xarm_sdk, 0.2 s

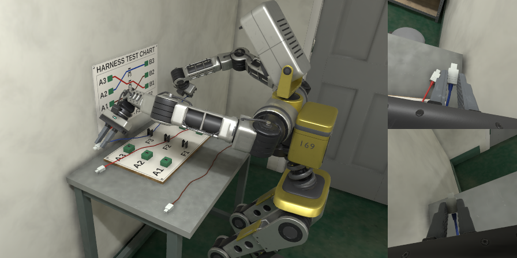R 584 -313 108, 10 -72 -69, -98 6 -20, 17. L 621 294 108, 20 70 -69, 97 -7 21, 17. Base. Camera -136 1038 746, 39 -78 -48, -88 -48 6
right.set_servo_cartesian([584.3, -312.6, 107.9, -163.5, -44.1, -105.3])
right.set_gripper_position(130)
left.set_servo_cartesian([620.8, 293.9, 107.8, 162.7, -43.9, 98.3])
left.set_gripper_position(131)
base.move(0.0, 0.0, 0.0)

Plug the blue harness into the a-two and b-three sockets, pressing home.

right.set_servo_cartesian([584.5, -312.4, 108.2, -163.4, -44.1, -105.4])
right.set_gripper_position(0)
left.set_servo_cartesian([620.2, 294.1, 107.6, 162.8, -43.9, 98.3])
left.set_gripper_position(0)
base.move(-0.2, 0.0, 0.0)
